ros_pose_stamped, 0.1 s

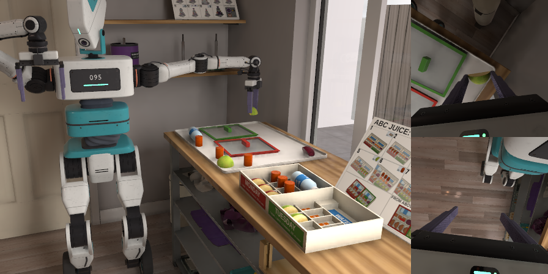R 315 -197 1098, 0 0 -100, 0 100 0, 128. L -77 823 896, 0 0 -100, -70 72 0, 67. Base. Camera 1903 -63 1394, -91 28 -29, 30 95 0
right_pose: {position: {x: 0.3154, y: -0.1973, z: 1.0980}, orientation: {x: 0.000, y: 1.000, z: 0.000, w: 0.000}}
right_gripper: {position: 0.1280}
left_pose: {position: {x: -0.0767, y: 0.8227, z: 0.8960}, orientation: {x: -0.377, y: 0.926, z: 0.001, w: 0.002}}
left_gripper: {position: 0.0670}
base: {forward: 0.0000, left: 0.0000, turn_left: 0.000}

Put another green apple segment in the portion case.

right_pose: {position: {x: 0.3157, y: -0.1974, z: 1.0978}, orientation: {x: 0.000, y: 1.000, z: 0.000, w: 0.000}}
left_pose: {position: {x: -0.0765, y: 0.8226, z: 0.8960}, orientation: {x: -0.377, y: 0.926, z: 0.001, w: 0.002}}
left_gripper: {position: 0.0632}
base: {forward: 0.0058, left: 0.0000, turn_left: 0.001}
